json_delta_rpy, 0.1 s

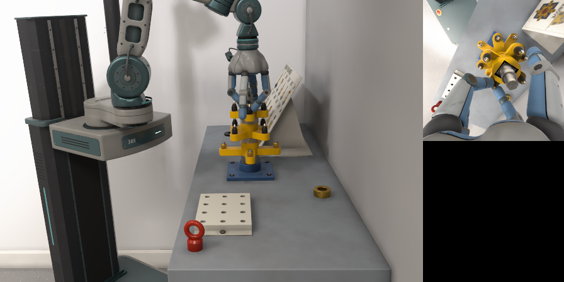R 463 178 218, 1 0 -100, 93 37 1, 6, tips 0 -12 156, 97 0 156, 0 13 156, -98 0 156. Base. Camera 1111 -841 482, -59 76 -29, 80 60 -4

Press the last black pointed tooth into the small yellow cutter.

{"arm": {"position": {"x": -0.1, "y": -0.2, "z": -1.3}, "grip": 0.00, "thumb": {"thumb_x": 0.0, "thumb_y": 1.3, "thumb_z": -2.0}}}
